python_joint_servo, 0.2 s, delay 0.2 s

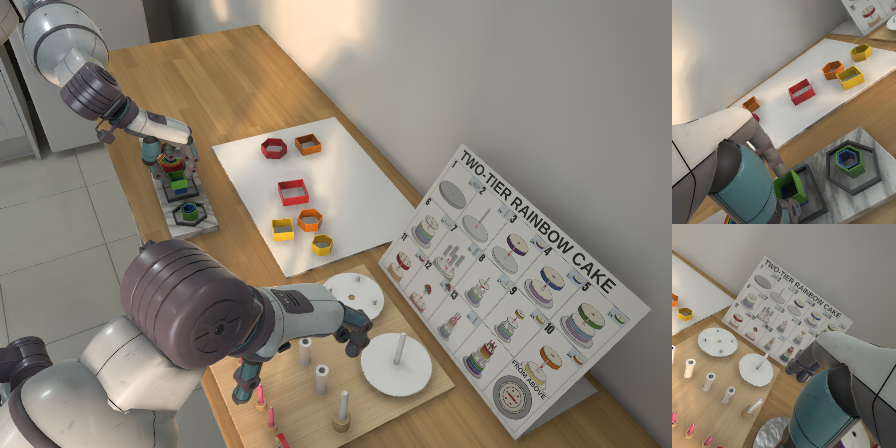R joints 131 100 -59 114 -85 87 -165, 518 -584 1127, 0 0 -100, 100 0 0, 119, tips 21 -14 152, 30 130 154, 6 130 155. L joints 143 48 -99 139 62 -81 87, 587 65 926, 2 0 -100, -99 13 -2, 17, tips 22 -33 152, 23 -84 154, 9 -56 79. Torso joints 281. Base. Camera 339 -887 1711, 42 58 -70, 84 -54 6
right.servo_j([2.282, 1.747, -1.025, 1.992, -1.490, 1.522, -2.872])
right.gripper.move(0.119)
right.move_thumb(0.021, -0.014, 0.152)
right.move_index(0.030, 0.130, 0.154)
right.move_middle(0.006, 0.130, 0.155)
left.servo_j([2.493, 0.832, -1.721, 2.425, 1.078, -1.408, 1.526])
left.gripper.move(0.017)
left.move_thumb(0.022, -0.033, 0.152)
left.move_index(0.023, -0.084, 0.154)
left.move_middle(0.009, -0.056, 0.079)
torso.move(0.281)
base.move(0.000, 0.000, 0.000)

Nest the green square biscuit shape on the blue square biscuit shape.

left.servo_j([2.480, 0.834, -1.736, 2.429, 1.051, -1.401, 1.534])
left.gripper.move(0.002)
left.move_thumb(0.022, -0.040, 0.151)
left.move_index(0.023, -0.076, 0.153)
